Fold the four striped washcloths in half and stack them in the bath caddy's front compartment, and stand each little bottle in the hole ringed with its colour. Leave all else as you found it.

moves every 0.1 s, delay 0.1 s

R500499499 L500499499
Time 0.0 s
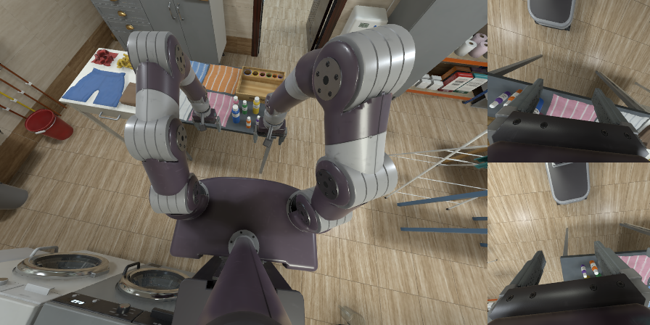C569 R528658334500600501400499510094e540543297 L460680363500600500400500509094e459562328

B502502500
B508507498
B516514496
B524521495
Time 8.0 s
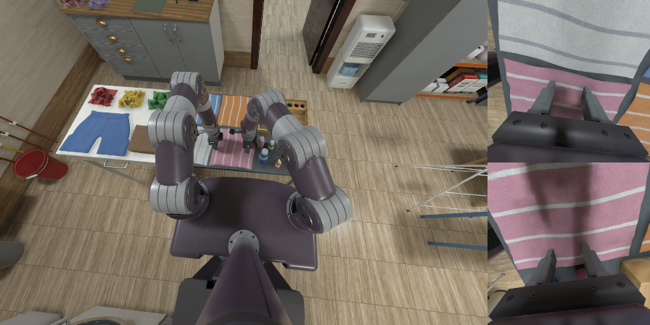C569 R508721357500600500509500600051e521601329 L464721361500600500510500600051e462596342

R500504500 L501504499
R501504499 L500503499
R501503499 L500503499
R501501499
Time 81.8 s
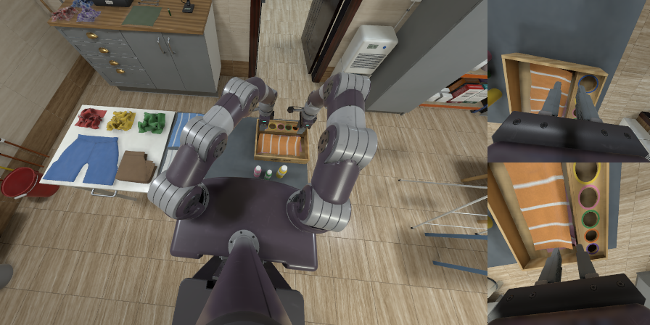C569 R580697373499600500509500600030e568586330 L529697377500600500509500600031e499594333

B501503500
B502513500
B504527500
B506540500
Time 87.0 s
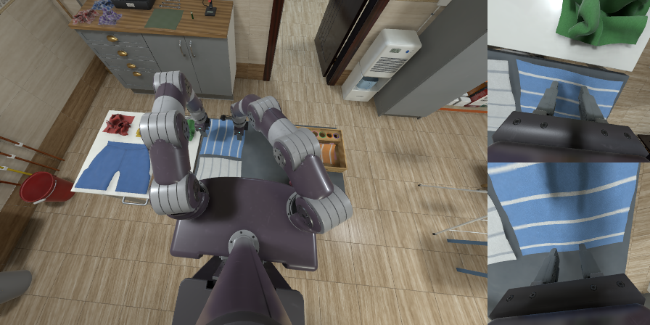C569 R497714374500600500509500600039e518607329 L447714378500600500509500600041e450596342

R501499499
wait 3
R502499498 L502498498
hold
hold
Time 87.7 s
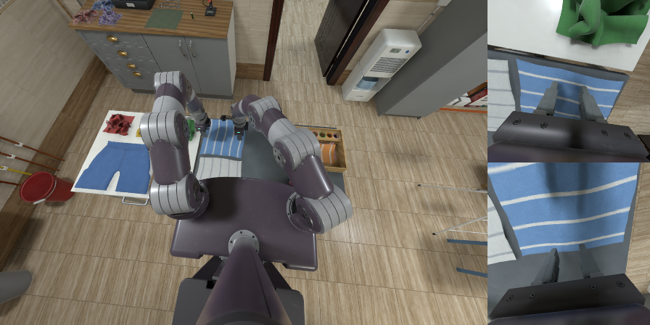C569 R497714373500600500509500600039e518607329 L447714378500600500509500600041e450596343

hold
R502503499 L501503500
R502508499 L501509500
R501514498 L502514501
R501517498 L502516502
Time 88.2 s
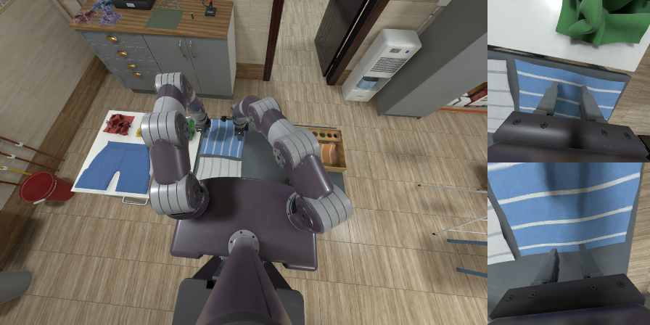C569 R498715373500600500509500600039e518609329 L447715378500600500509500600041e450598343

R501516499 L501516501
R501513499 L501513500
R501509498 L501509499
R501506498 L501506499
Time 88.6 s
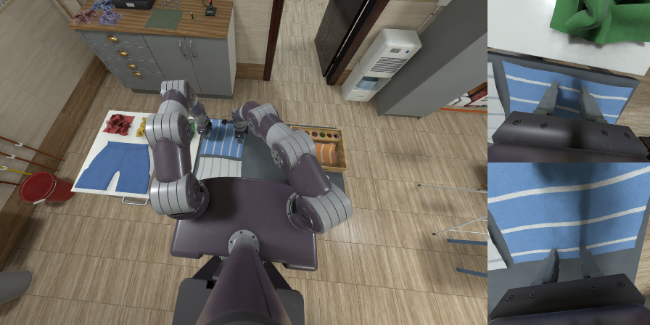C569 R498723373500600500509500600039e518616329 L447723379500600500509500600041e450605344

R501503499 L500503500
R501503499 L501503499
L501502498
R501501499 L501501499
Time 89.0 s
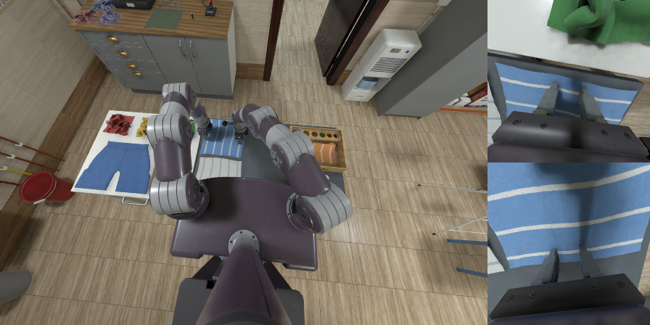C569 R498725373500600500509500600039e518618329 L447726379500600500509500600041e450608344

L501501499500500500497
hold
hold
L501500499500500500509
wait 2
L501500499500500500490
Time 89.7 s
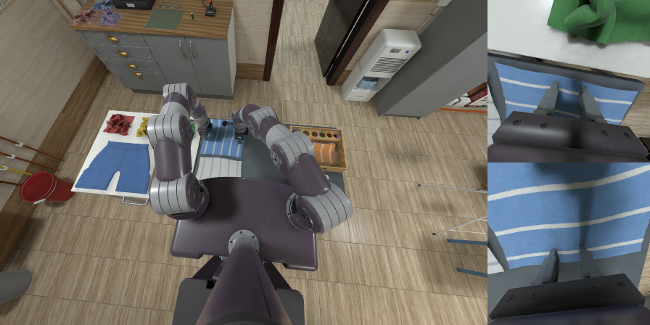C569 R498725374500600500509500600039e518618329 L447726380500600500509500600040e450608345

hold
L501500499500500500505
hold
hold
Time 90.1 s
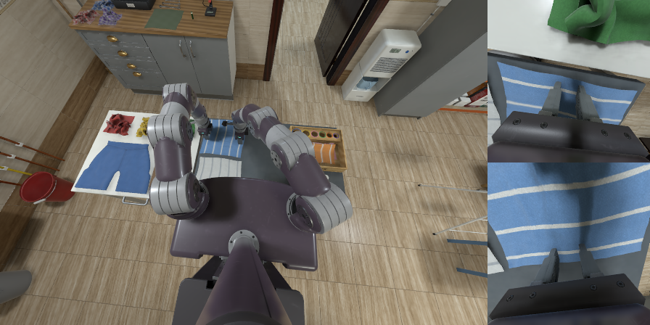C569 R498725374500600500509500600039e518618329 L447726380500600500509500600040e450608345

R501501499500500500496 L501500499500500500496
hold
hold
hold
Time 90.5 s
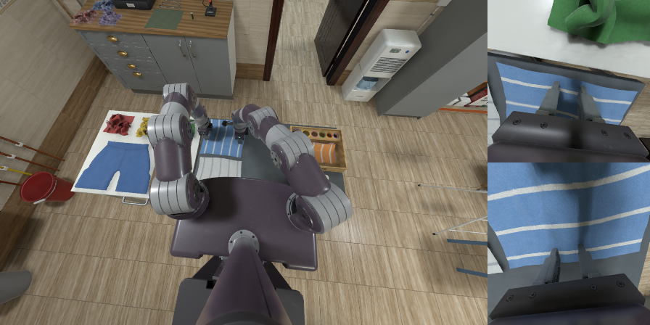C569 R498725374500600500509500600036e518618329 L447726380500600500509500600036e450608345

R501501499500500501496 L501500499500501500495
hold
R501501498500500500500
R501501498500500500495 L500500499500500499496
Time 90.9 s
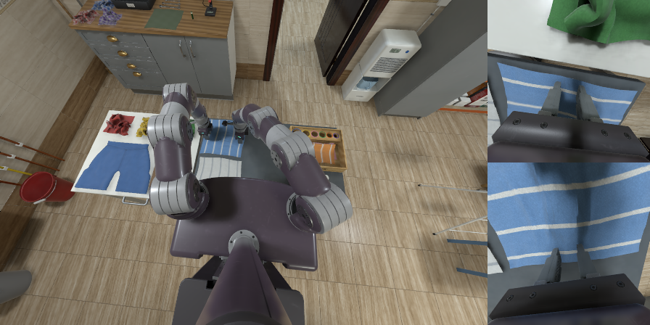C569 R498725374500600500509500600032e519618329 L447726379499600500509500600032e451608345

hold
hold
hold
R501501499500500500496 L501500499500500500496
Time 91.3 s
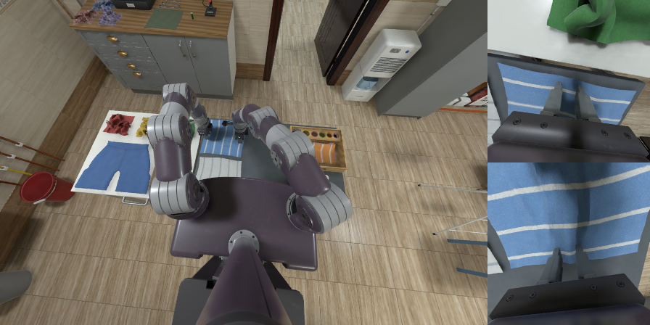C569 R498725374500600500509500600028e518618329 L447726379500600500509500600028e450608345

hold
hold
R501500499500500500496 L501500499500500500496
hold
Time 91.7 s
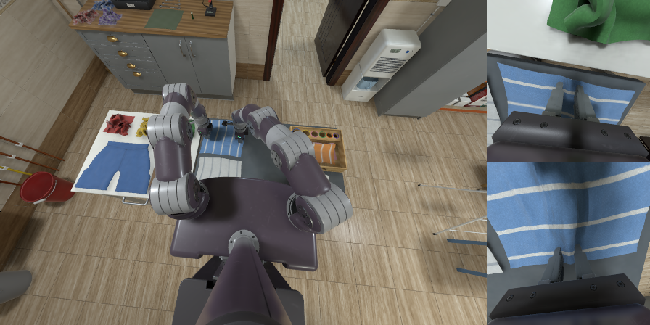C569 R498725374500600500509500600024e519618329 L447726379500600500509500600024e450608345

R501501498500500500495 L501500499500500500495
hold
R501500498
R501500498500500500497 L500501498500500500497
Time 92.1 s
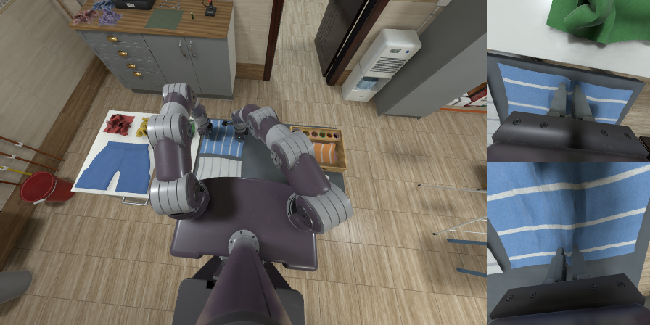C569 R498725374500600500509499600015e518618329 L447726380500600500509500600016e450608344

hold
hold
R501500499500500500495 L501501498500500500495
hold
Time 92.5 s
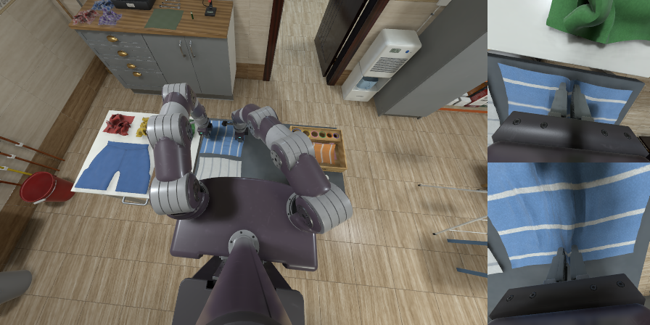C569 R498725373500600501509499600013e518618329 L447726380500600500509500600013e450608344

hold
R501500499500500500495 L501501498499500501495
hold
L500501498500500500500
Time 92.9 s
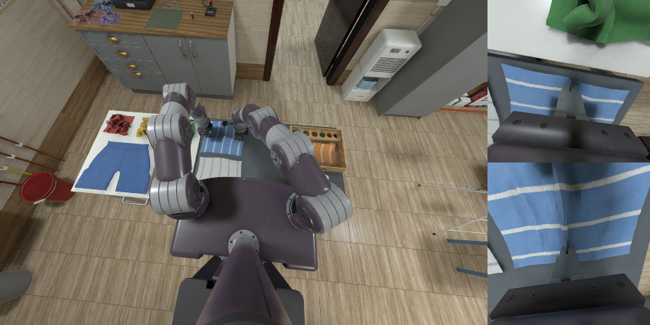C569 R498725373500600500509499600002e518618329 L447726380500600500509500600002e450608345

hold
hold
hold
R501498499 L501498498
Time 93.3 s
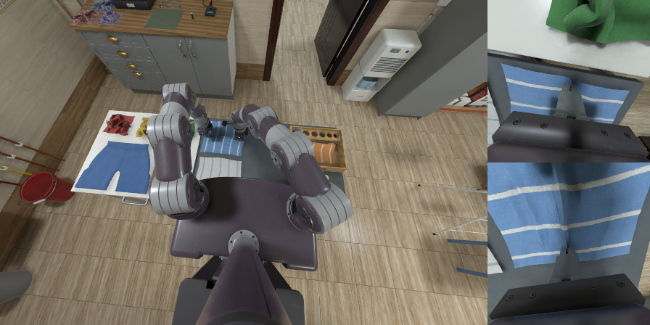C569 R498725374500600500509500600002e518618329 L447726380500600500509500600002e450608344

R501494499 L501495498
R501489499 L500489498
R501485498 L500485498
R501482498 L501481499
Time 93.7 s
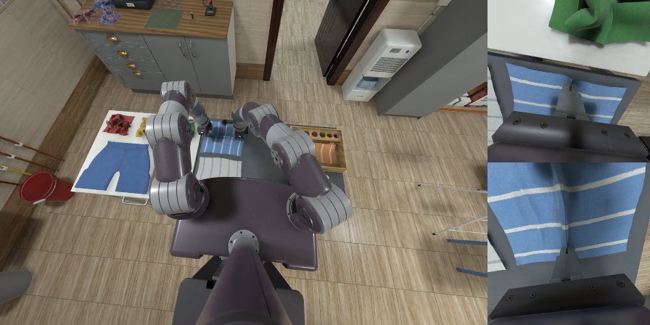C569 R498722373500600501509499600002e518616329 L447723379500600500509500600002e450605344

R501480498 L501479499
R501479499 L501479499
R501479499 L501479499
R501478499 L501477498
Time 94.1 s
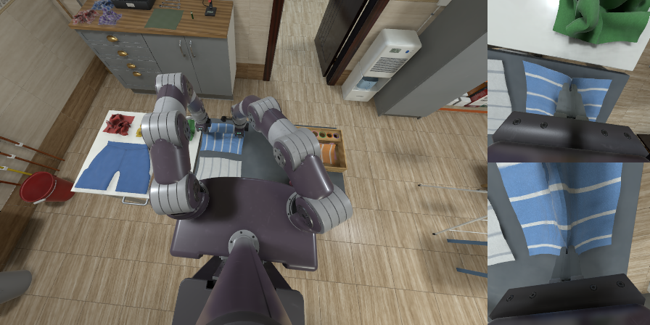C569 R498714373500600501509499600002e518607329 L447714379500600500509500600002e450598343

R501476498 L500475498
R501472497 L500472497
R501468497 L501469496
R501466497 L501466496
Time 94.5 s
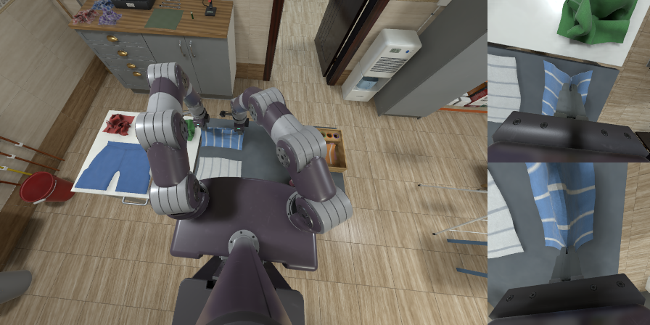C569 R498704373500600501509499600002e519597327 L447704379500600501509499600002e451588340

R501466497 L500465496
R501466497 L500467495
R501468497 L500469495
R501472498 L500472497
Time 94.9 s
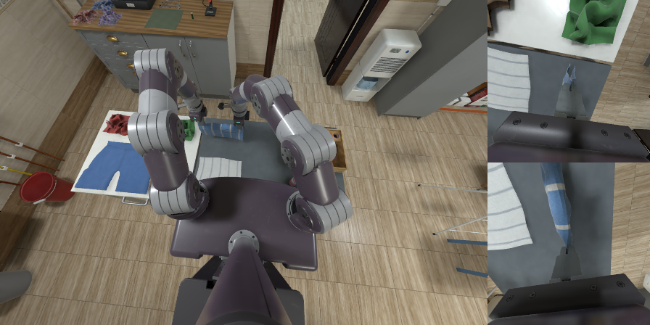C569 R498689372500600501509499600002e520585325 L447690377500600501509499600002e451576336

R501477498 L501476497
R501483498 L501483497
R501489498 L500488499
R500494499 L500494499
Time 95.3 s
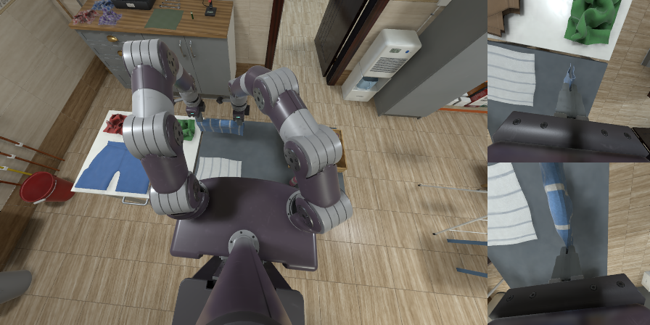C569 R498679372500600501509499600002e521578322 L447679376500600500509500600002e451568332

hold
hold
hold
hold
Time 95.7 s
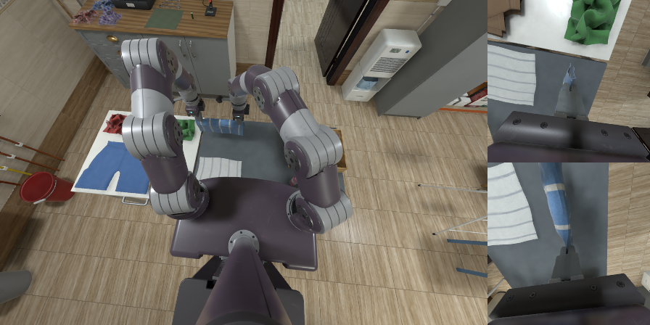C569 R498678371500600500509500600002e521577322 L447678376500600500509500600002e451567331

hold
hold
B500499500
B498491500
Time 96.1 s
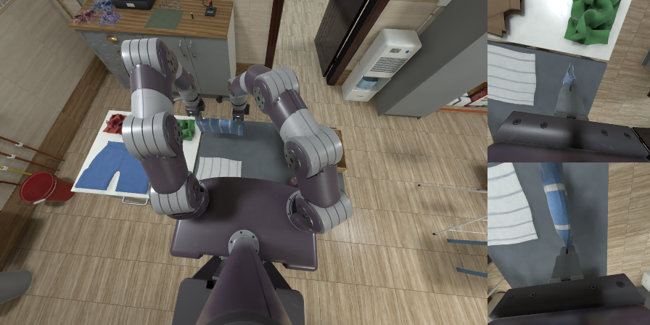C569 R498678372500600500509500600002e521577322 L447678376500600500509500600002e451567331

B496478500
B494465500
L507496497 B492454500
R506498497500500501500 B491447501
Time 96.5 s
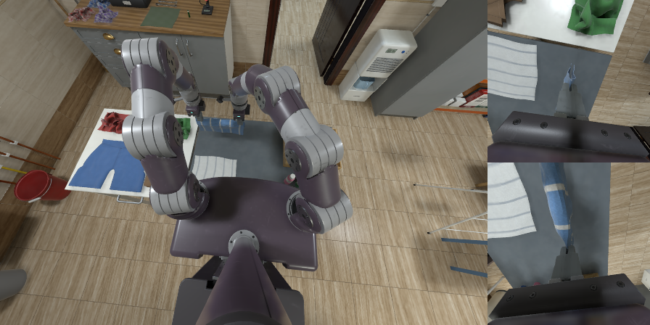C569 R499678371501600500509500600002e521577322 L449678376501600500509500600002e452567331

R502499498 B490443501
B490444500
B491448500
B492456500
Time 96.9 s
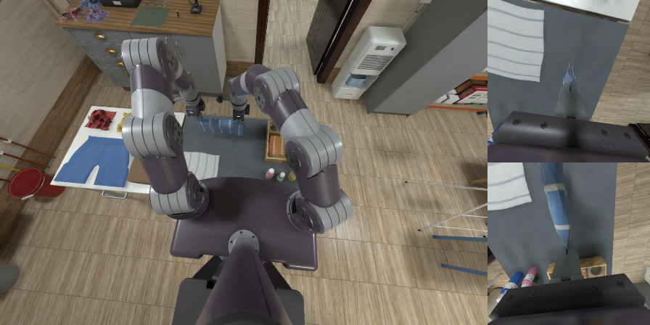C569 R497678372500600500509500600002e518577323 L447678376500600500509500600002e448567332

B494466500
B496480500
hold
hold
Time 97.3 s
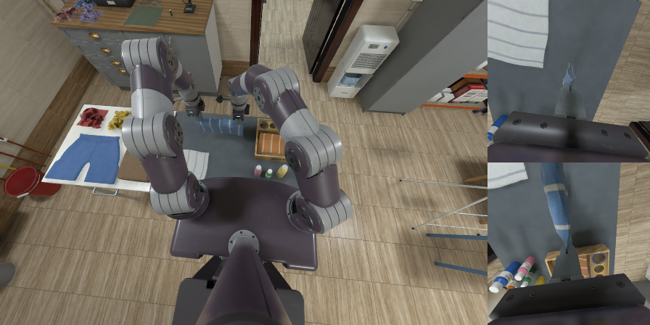C569 R496678372499600500509500600002e518577323 L446678376500600500509500600002e448567332

hold
hold
hold
hold
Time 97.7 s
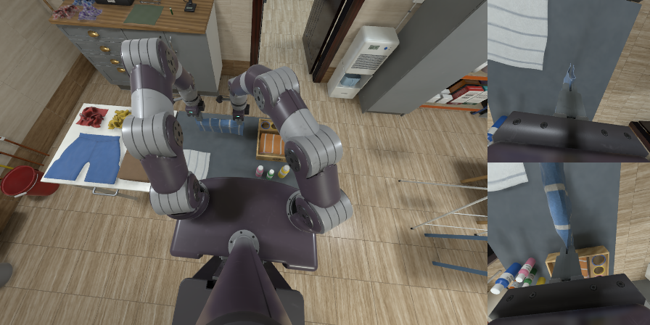C569 R498678371500600500509500600002e522577322 L448678376501600500509500600002e452567331

hold
hold
hold
hold
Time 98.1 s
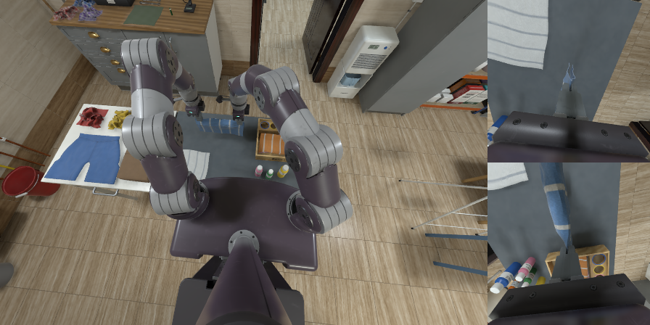C569 R497678372500600500509500600002e521577322 L447678376500600500509500600002e451567331

hold
hold
R504499498 L504499498
R507499497 L507499497
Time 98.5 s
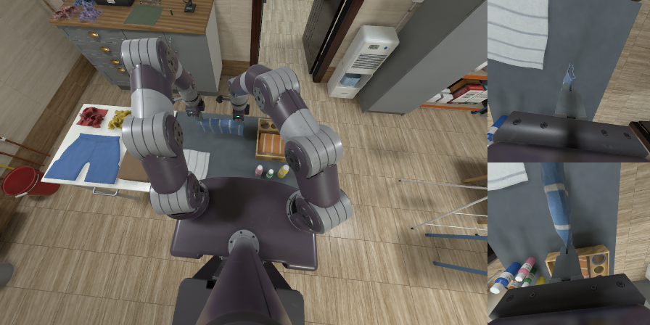C569 R498678371500600500509500600002e521577322 L447678376500600500509500600002e451567331

R511499495 L511498495
R516499493 L516498493
R521498491 L520498492
R524498489 L524498490
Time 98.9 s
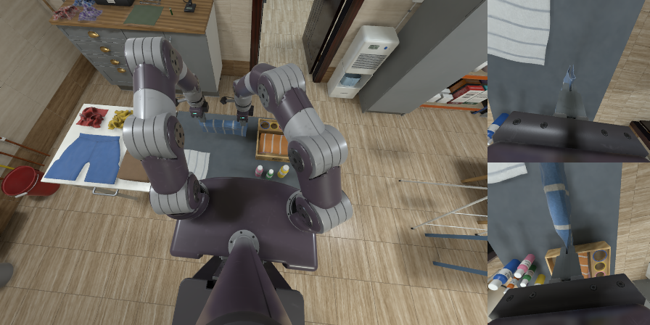C569 R503678369500600500509500600002e524575321 L453678374500600500509500600002e454566330

R528499488 L528499488
R531499488 L531499488
R534499487 L534498487
R536499485 L536498485
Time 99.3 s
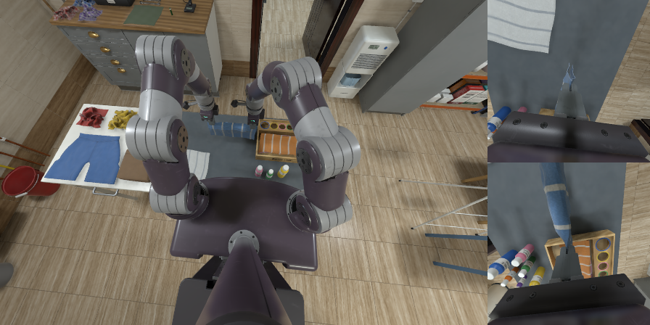C569 R516678365500600501509499600002e530570320 L465678369500600500509500600002e461564329

R537498484 L538498485
R539498483 L539499484
R540499483 L540499483
R540499483 L541498483
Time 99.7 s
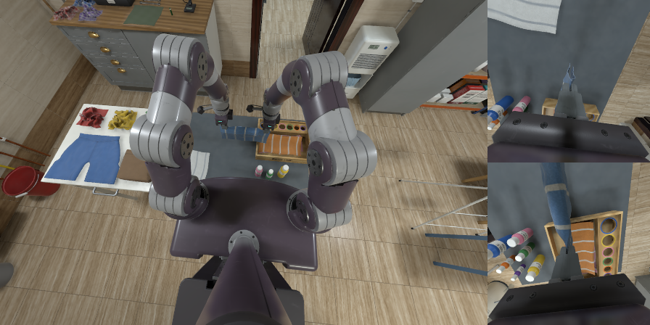C569 R532677358500600501509499600002e539565317 L482678363499600500509500600002e471562326

R540499483 L541498483
R539499482 L540499483
R538498482 L539499483
R537498483499500500500 L538498482
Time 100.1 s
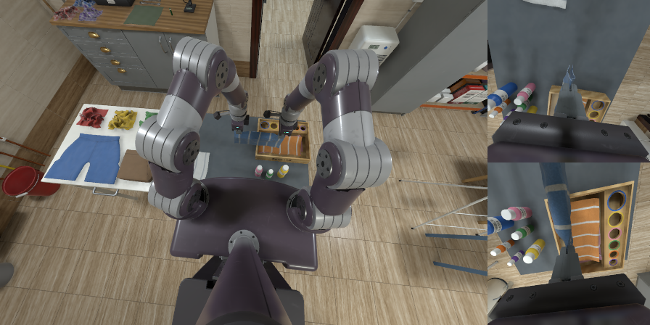C569 R548677352500600501509499600002e549561314 L497677356499600500509500600002e481562321

R535499484 L535498483
R533499484 L533499484
R530499484 L531499485
R527499485 L527499485
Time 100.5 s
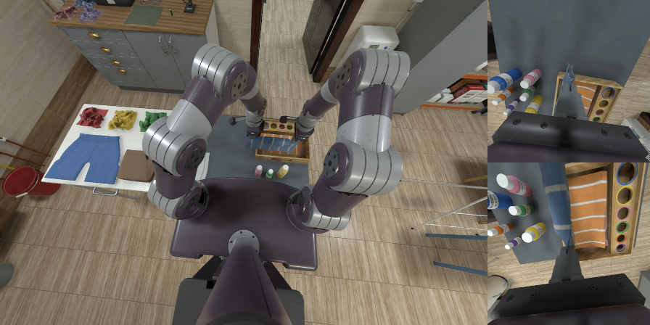C569 R565677343499600500509500600002e559559311 L515677348499600500509500600002e490562317

R523499485 L523499485
R519499487 L520499487
R515498488 L515499488
R510499489 L510499489
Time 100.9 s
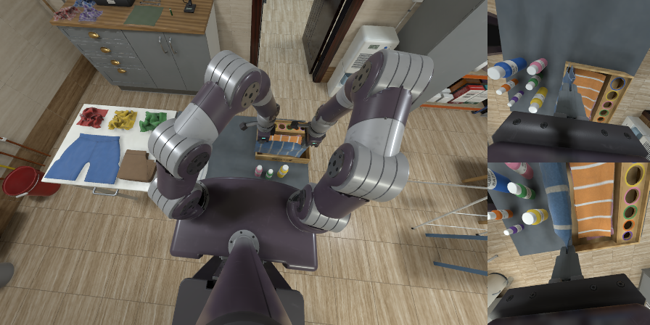C569 R575677338499600500509500600002e565558308 L525677342500600500509500600002e497563313

R506501490 L506501489
R504504490 L503504490
R503507489 L503507490
R502510489 L503510489
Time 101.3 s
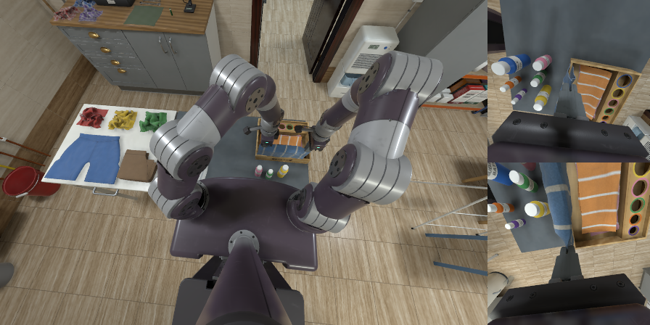C569 R579679333500600500509500600002e568558307 L528678338500600500509500600002e499563311

R502512490 L502512489
R502513490 L502514490
R501512491 L502513491
R501511492 L501511492
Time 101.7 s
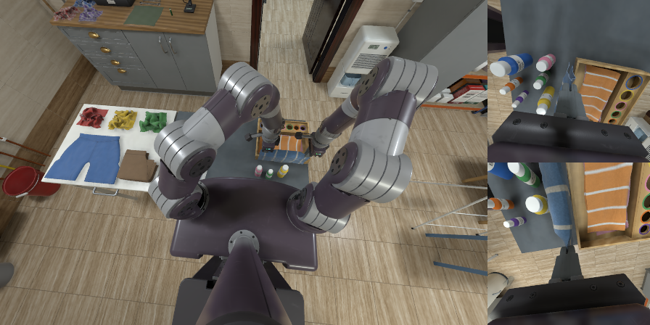C569 R580684329500600500509500600002e571561308 L529684334500600500509500600002e502566310

R500508494 L499508494
R499504496 L499505496
R499501498
hold
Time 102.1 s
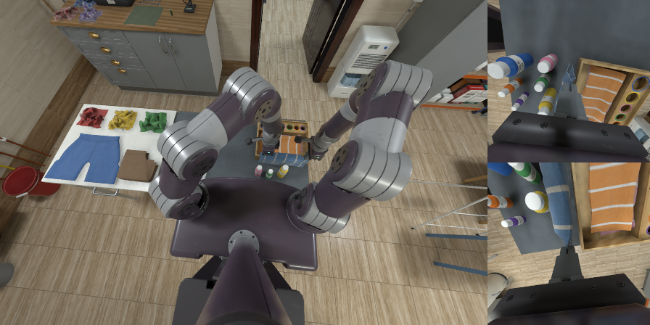C569 R580688327500600500509500600002e572564309 L530688332500600500509500600002e504569310

L499499499
R499499499
hold
hold
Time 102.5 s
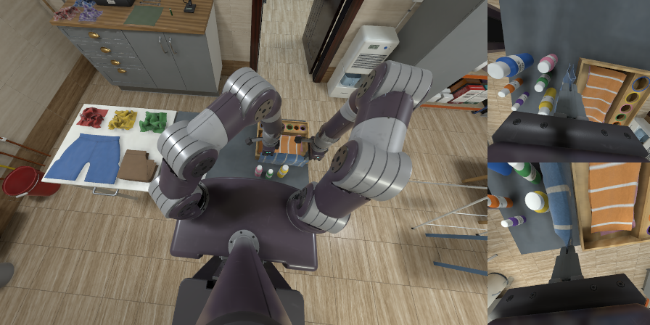C569 R580688327500600500509500600002e572564309 L530688332500600500509500600002e504569310

R498499499
L498500499
R498499499
L498499500
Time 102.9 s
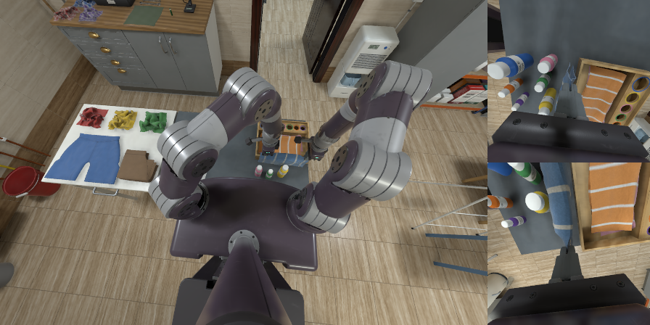C569 R580688327500600500509500600002e572564309 L529688332500600500509500600002e504569310

hold
L499499499
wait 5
R499500501 L499500501
R499501504 L499501504
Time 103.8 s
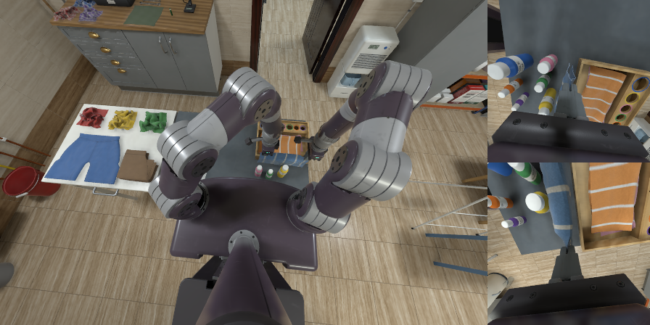C569 R580688327500600500509500600002e572564309 L529688332500600500509500600002e504569310

R500503507 L499503507
R500504509 L500504509
R500505512 L500505512
R500506513 L500506513
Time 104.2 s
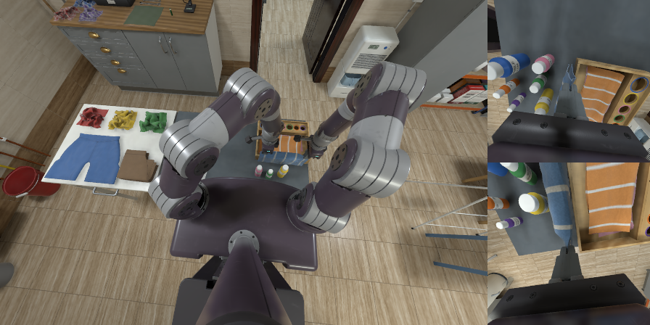C569 R580689330500600500509500600002e572566312 L529689334500600500509500600002e504571313

R500505514501500500500 L501506514
R500505513 L500506513
R500506512 L500505513
R500505512 L500505512
